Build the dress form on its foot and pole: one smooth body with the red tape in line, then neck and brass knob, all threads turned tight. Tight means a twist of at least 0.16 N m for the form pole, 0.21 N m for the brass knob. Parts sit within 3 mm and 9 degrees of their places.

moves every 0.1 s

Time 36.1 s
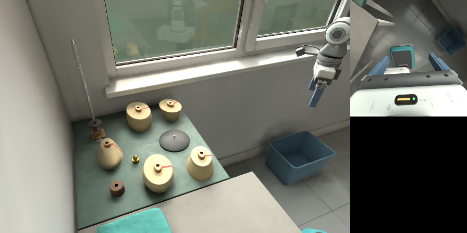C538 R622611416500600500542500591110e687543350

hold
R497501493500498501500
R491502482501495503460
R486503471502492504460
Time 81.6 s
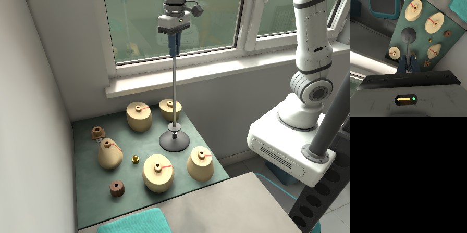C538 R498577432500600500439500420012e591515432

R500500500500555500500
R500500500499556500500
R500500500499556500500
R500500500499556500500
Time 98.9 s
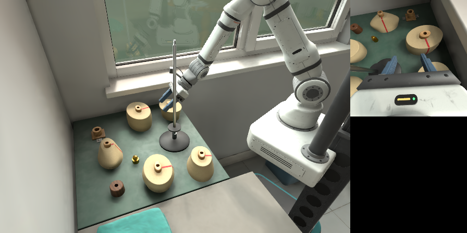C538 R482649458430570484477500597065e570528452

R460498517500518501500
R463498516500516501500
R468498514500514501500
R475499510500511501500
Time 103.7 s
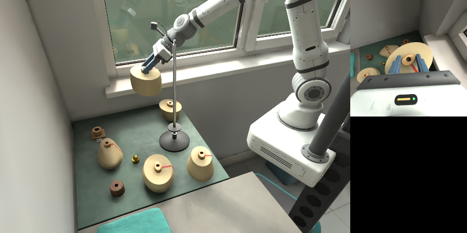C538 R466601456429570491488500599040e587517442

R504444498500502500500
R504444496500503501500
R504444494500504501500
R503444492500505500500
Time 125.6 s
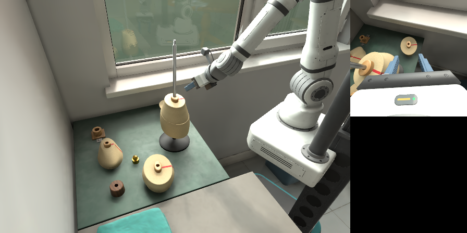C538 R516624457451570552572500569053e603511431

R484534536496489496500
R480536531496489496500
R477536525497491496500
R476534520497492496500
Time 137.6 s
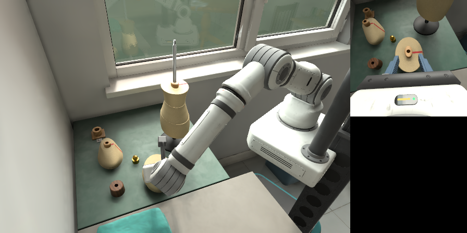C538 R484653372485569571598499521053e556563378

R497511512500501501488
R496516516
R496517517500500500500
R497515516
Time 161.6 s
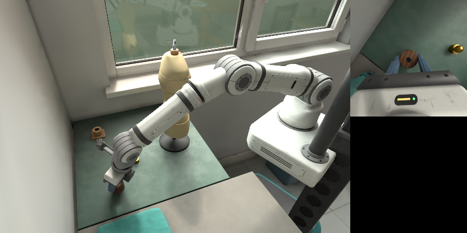C538 R445671368470594514542500591048e540576393

R506460508
R508454511
R511450515
R513448517
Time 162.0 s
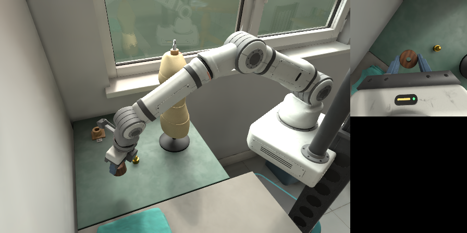C538 R449650373469594514542500591048e546561397

R514448518501500500500
R515450519
R516450520
R516450521
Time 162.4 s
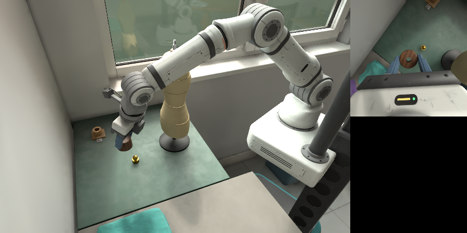C538 R455630380469594515542500591048e555544404

R516450521
R516451520
R516451521
R517450521
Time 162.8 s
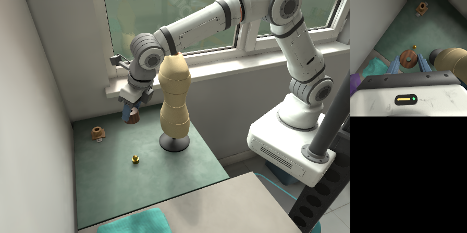C538 R463606390469594515542500591048e566532410

R517450521
R517451521
R516451521
R516451521
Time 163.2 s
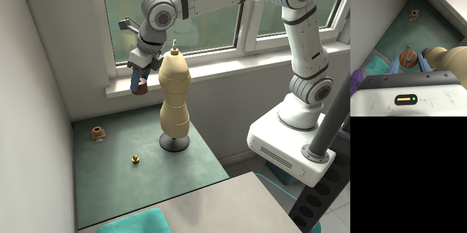C538 R470588398469594515542500591048e576523416

R517451521
R518453523
R520455524
R523458527500500500500
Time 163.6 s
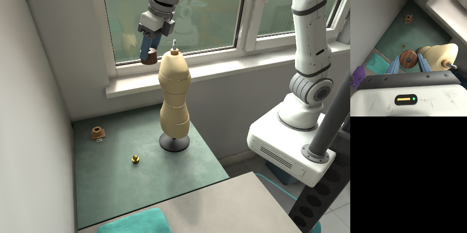C538 R477567408469594514542500591048e586517422

R525463531
R527472534
R528481534
R526491532
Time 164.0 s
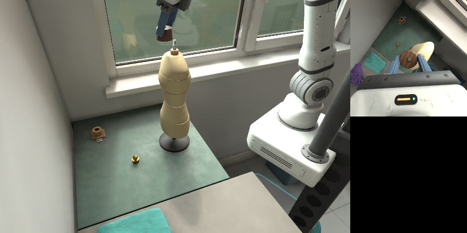C538 R489555422469594514542500591048e598512427

R523498528
R516505521
R511507514
R506505507
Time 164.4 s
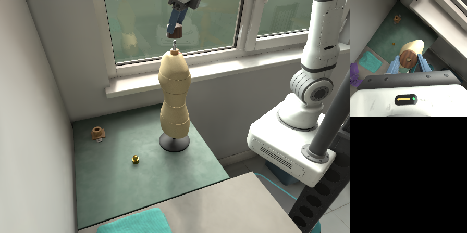C538 R497556432469594514542500591048e607510430

R502503503
hold
hold
R501500500
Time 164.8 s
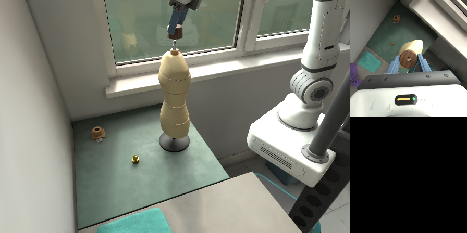C538 R497557432469594514542500591048e608510431

hold
R500500500
R499505500500501500500
R499510501
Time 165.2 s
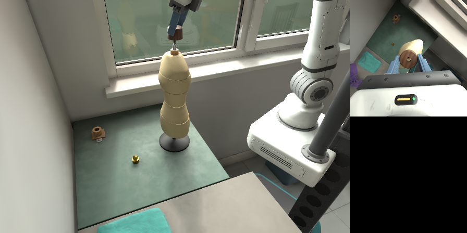C538 R497558432469594515542500591048e608510431

R499514500
R500517500
R500519500
R500519500
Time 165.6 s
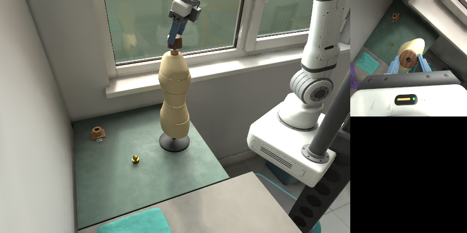C538 R497566432469594515543500590048e608510431

R500517500
R501515500
R501510500
R500506500
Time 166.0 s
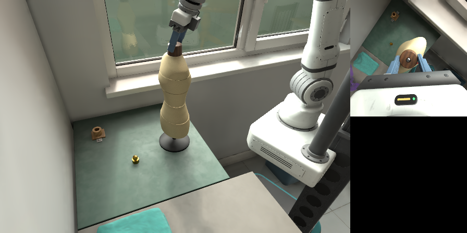C538 R497571432469594515543500591048e608510431

R500503500
R500502500500500499500
hold
hold
R500502500500500500516
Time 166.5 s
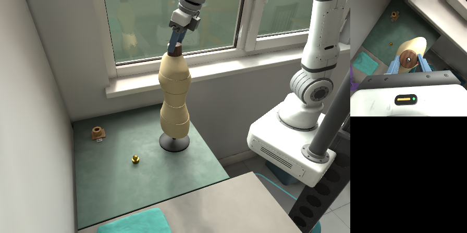C538 R497571432469594515543500591048e608510431

hold
hold
R500502500500500499500
hold
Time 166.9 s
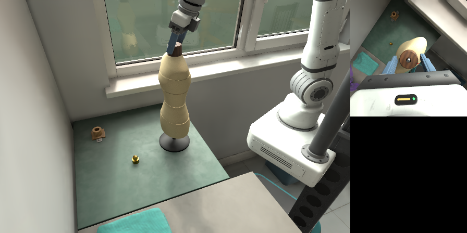C538 R497572432470594515542499591064e607510431

hold
R500498499
R502491498
R504483496500501501500
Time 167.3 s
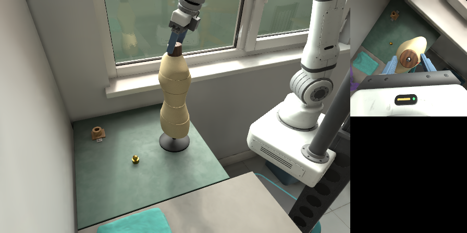C538 R497571432470594515543499591064e608510430

R503476491501502502500
R499474485501503502487
R491479479501505503500
R484487474502506503500
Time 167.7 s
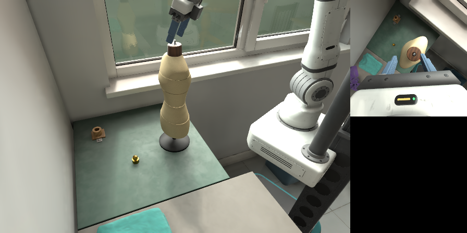C538 R497561426468593517547500588064e608510429

R477500470502507504500
R472512468502507504500
R471525470502507504500
R473535474502507503500
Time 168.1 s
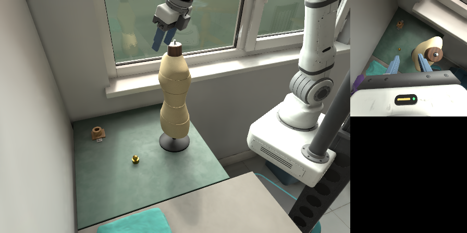C538 R485565413465590524556499583051e596513423

R476542478502506503500
R479545481501505503500
R482547484501505502500
R484549486501506502500
